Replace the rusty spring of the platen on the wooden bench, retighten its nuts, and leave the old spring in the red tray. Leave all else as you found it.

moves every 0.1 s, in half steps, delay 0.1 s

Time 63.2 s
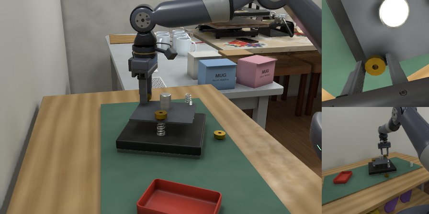C522 R488586478500600500472500404039e571509477

R504496500500608500500
R504498500500612502500
R502498502500612502500
R502498502500614500500
R502500502500612500500
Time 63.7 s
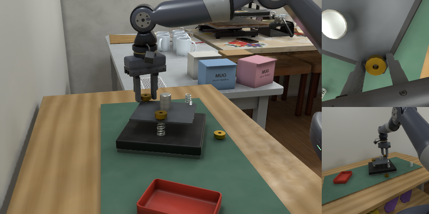C522 R488585478500600500404500473039e571509477

R502500500502612500500
R502498500502610500500
R502498500500610502500
R502498502500612502500
R504498502500612502500
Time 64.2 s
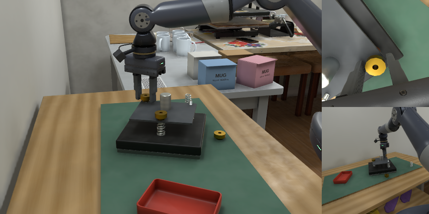C522 R488585478500600500436500577039e571509477

R502498500500612500500
R502498500500614500500
R502498500502610500500
R504498500502610502500
R502498500500610502500
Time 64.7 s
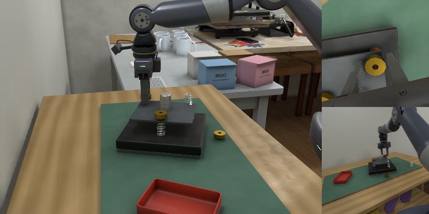C522 R488586478500600501534499594039e571509477

R502498502500612502500
R502498502500610500500
R504498500500612502500
R502500502500614502500
R502498502500610500500
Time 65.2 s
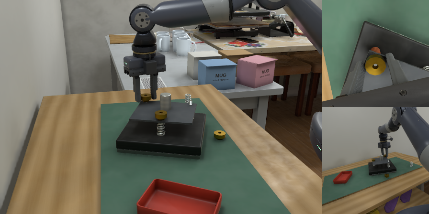C522 R488585478500600500596500527039e571509477

R502498500500610500500
R502498500502610502500
R502498500502610502500
R502498500500610502500
R502498500500612500500
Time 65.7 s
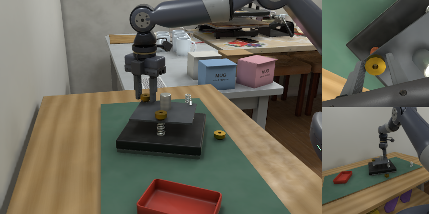C522 R488585478500600500571500430039e571509477

R504498502500602500500
R502500502500564500500
R502498502500524500500
R502498500
hold
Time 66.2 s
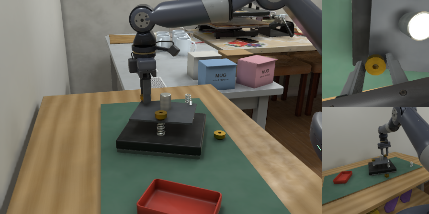C522 R488586478500600500519500402039e571510477

R502498500500498502461
hold
hold
hold
R504498500500492500500
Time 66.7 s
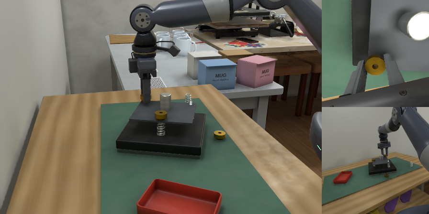C522 R488585478500600500520500402032e571509477

R504498500500454500500
R504498500500412498500
R504498500500392498500
R504498502500388498500
R504498502500388498500
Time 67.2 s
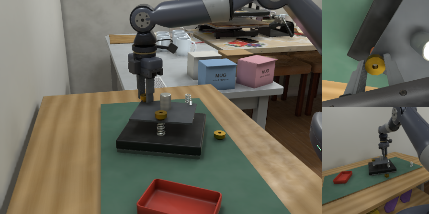C522 R488585478500600500574500433032e571509477

R504498502500386498500
R504498502500388498500
R502498502500390498500
R502498502500388498500
R502498502500390498500
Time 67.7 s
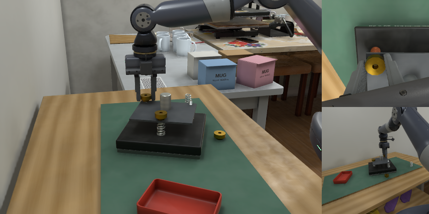C522 R488585478499600500591501542032e571509477

R502500502500390498500
R502500502500388498500
R502500502502388498500
R502500502502388498500
R502500502502386498500
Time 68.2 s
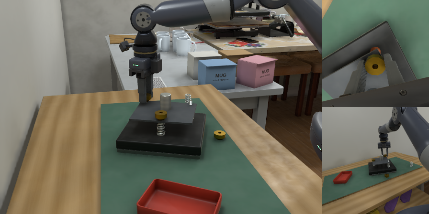C522 R488585478499600499521501598032e571509477

R502500502502388498500
R502500500502388498500
R502500500502388498500
R502500500502388498500
R502500500502388500500
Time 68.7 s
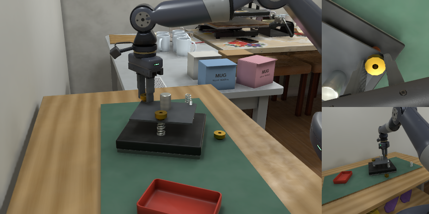C522 R488585478500600499426500567032e571509477

R502500500500386500500
R502500500500386498500
R502500500500390500500
R502500500500388500500
R502500500500388498500
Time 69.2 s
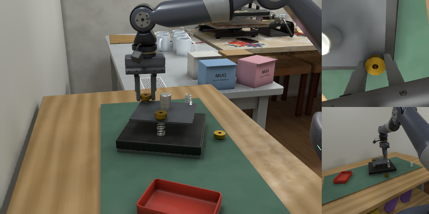C522 R488585478500600500405500469032e571509477

R504500500500388498500
R504500500500388500500
R504500500498396500500
R504496502500436500500
R502492500500478500500
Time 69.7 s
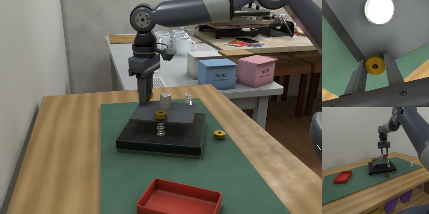C522 R488585478500600500474500403032e571509477

R502492500
hold
hold
R502484502500502500500
R504468500500508500500
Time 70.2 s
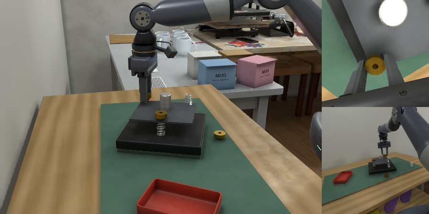C522 R488584478500600500477500403032e571509477

R513454493500532500500
R524452482500560500500
R546460465500580500500
R566476447500590500500
R579486434502596502500
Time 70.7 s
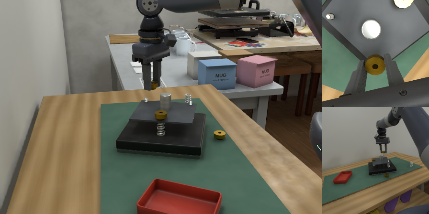C522 R497574471500600500428500431032e580498474

R585494433502596500500
R588498431500596500500
R583498432500594500500
R586498431500596502500
R583500432500596502500
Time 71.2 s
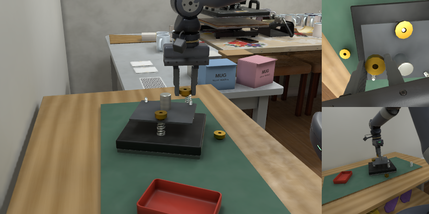C522 R520573451499600501401499514032e598485467

R570508445498588500500
R557522458498584500500
R544548468500590500500
R533570473500600500500
R522588482500604500500
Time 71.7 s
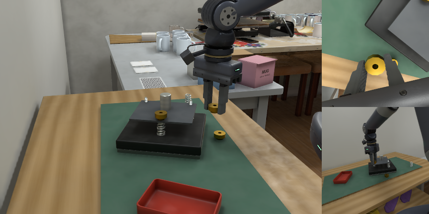C522 R534584440500600501446499584032e603483462

R515596490500602502500
R511592495500592502500
R506576501498572502500
R504554502498542502500
R502532502500518500500
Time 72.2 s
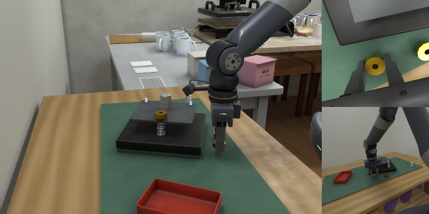C522 R536606438500600500516500599032e594489458

R502512502
hold
hold
R502504502500500500512
hold
hold
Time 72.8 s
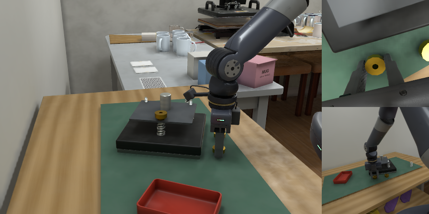C522 R537608438500600500518500598043e593490458

R500500500
R500488500500510500500
R500468500500530500500
R498438502500556502500
R496414504502582502500
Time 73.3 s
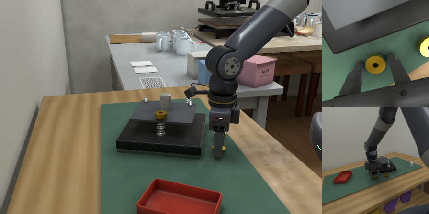C522 R536603438500600500534500594044e596487459

R491402505502600500500
R485404505500604500500
R475414507500604502500
R465428510500604502500
R450448515500602500500
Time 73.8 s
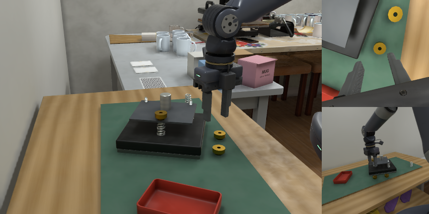C522 R532579439499600500596500530044e603482463

R434472519500592500500
R417488524500592500500
R407496526500596502500
R407504526500596502500
R419510524502590502500
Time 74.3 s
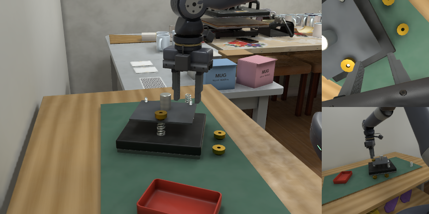C522 R508573445500600500577500436044e587493463

R444518516502574502500
R469528509500560502500
R489526505500540502500
R498512502500518502500
hold
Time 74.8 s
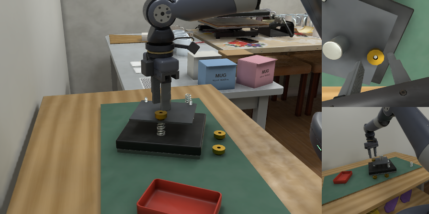C522 R499579447500600500540500408044e580500463

R502498500500500500500
hold
R504498502
R504506502
R504518502
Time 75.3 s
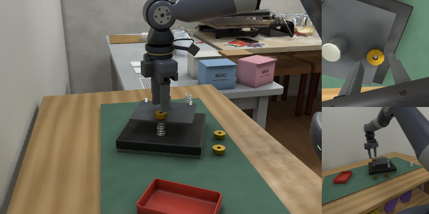C522 R499580447500600500540500408044e579500463

R504526500
R504528500
R504522500
hold
hold
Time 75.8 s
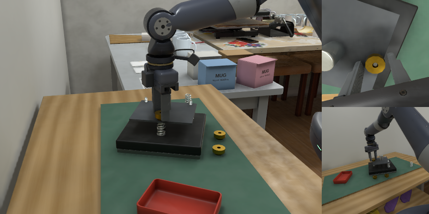C522 R499586447500600500540500408044e578501463

hold
hold
R504498502500500500460
R504498502500500500460
R502498502500500500460
R502498500
